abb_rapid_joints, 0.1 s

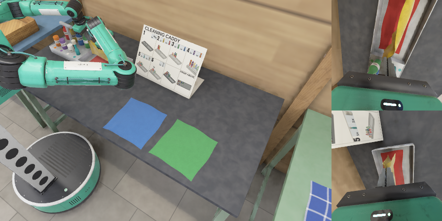R joints 69 47 -75 112 -120 86 -27, 599 -212 178, 33 0 -95, -95 0 -33, 2. L joints 75 15 -79 90 65 -94 -14, 617 -13 181, 18 0 -98, -98 -8 -18, 2. Torso joints 687. Base. Camera -157 -1048 1008, 52 32 -79, 52 -85 0
T_ROB_R: MoveAbsJ [69.4,47.1,-75.1,112.2,-120.1,85.8,-27.1], vmax, fine, tool0;
T_ROB_R: g_MoveTo 2.4;
T_ROB_L: MoveAbsJ [74.7,14.7,-78.7,90.1,65.0,-94.1,-13.6], vmax, fine, tool0;
T_ROB_L: g_MoveTo 1.9;
Set_torso [686.8];
Set_base [0.0,0.0,0.0];

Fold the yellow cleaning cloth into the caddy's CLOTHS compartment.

T_ROB_R: MoveAbsJ [71.6,46.0,-74.6,109.6,-115.8,88.0,-29.0], vmax, fine, tool0;
T_ROB_R: g_MoveTo 0.0;
T_ROB_L: MoveAbsJ [75.6,15.7,-79.1,93.3,63.4,-93.8,-14.8], vmax, fine, tool0;
T_ROB_L: g_MoveTo 0.9;
Set_base [0.0,0.1,0.0];
